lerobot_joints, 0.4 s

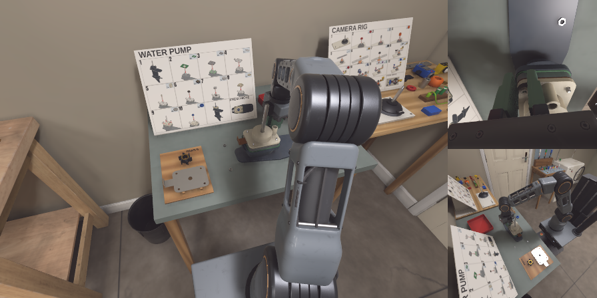R joints 19 24 92 1 65 -120, 509 -154 95, -2 3 -100, -98 -18 1, 16. Torso joints 424. Base. Head -14 49. Camera 16 147 590, 64 -16 -75, -25 -97 0
{"j1.pos": 19.4, "j2.pos": 24.2, "j3.pos": 91.9, "j4.pos": 1.4, "j5.pos": 65.3, "j6.pos": -120.3, "grip.pos": 17, "t1.pos": 424.3, "forward.pos": 0.0, "left.pos": 0.0, "turn_left.pos": 0.0, "pan.pos": -14.3, "tilt.pos": 48.6}

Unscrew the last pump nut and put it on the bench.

{"j1.pos": 19.5, "j2.pos": 23.9, "j3.pos": 92.3, "j4.pos": 1.3, "j5.pos": 65.3, "j6.pos": -111.7, "grip.pos": 0, "t1.pos": 424.3, "forward.pos": 0.0, "left.pos": 0.0, "turn_left.pos": 0.0, "pan.pos": -14.3, "tilt.pos": 48.6}
